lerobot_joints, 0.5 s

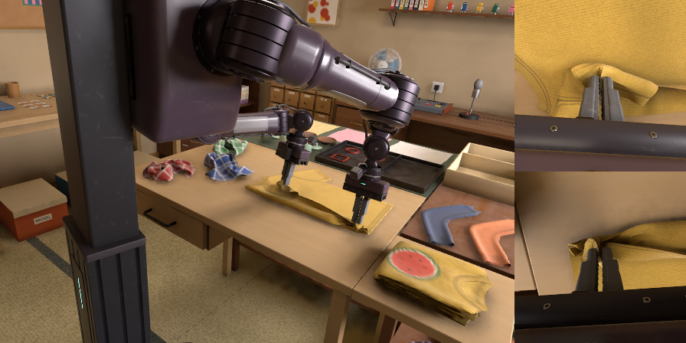R joints 71 16 -95 49 -80 -4 109, 531 -155 815, -17 -4 -98, -26 97 0, 5. L joints 26 -9 7 64 -42 -107 41, 519 137 819, -23 -1 -97, -1 -100 1, 3. Torso joints 793. Base. Camera -285 -678 1332, 59 71 -39, 78 -62 6
{"right_j1.pos": 70.8, "right_j2.pos": 15.6, "right_j3.pos": -95.0, "right_j4.pos": 49.0, "right_j5.pos": -79.6, "right_j6.pos": -4.3, "right_j7.pos": 108.9, "right_grip.pos": 4, "left_j1.pos": 26.3, "left_j2.pos": -9.4, "left_j3.pos": 7.1, "left_j4.pos": 64.1, "left_j5.pos": -42.1, "left_j6.pos": -107.1, "left_j7.pos": 40.8, "left_grip.pos": 3, "t1.pos": 793.0, "forward.pos": 0.0, "left.pos": 0.0, "turn_left.pos": 0.0}

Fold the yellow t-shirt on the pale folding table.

{"right_j1.pos": 73.2, "right_j2.pos": -0.3, "right_j3.pos": -112.7, "right_j4.pos": 24.0, "right_j5.pos": -82.9, "right_j6.pos": 16.8, "right_j7.pos": 101.3, "right_grip.pos": 6, "left_j1.pos": 41.4, "left_j2.pos": -8.5, "left_j3.pos": 12.8, "left_j4.pos": 38.8, "left_j5.pos": -42.9, "left_j6.pos": -112.2, "left_j7.pos": 43.5, "left_grip.pos": 0, "t1.pos": 793.6, "forward.pos": 0.0, "left.pos": -0.1, "turn_left.pos": 0.0}
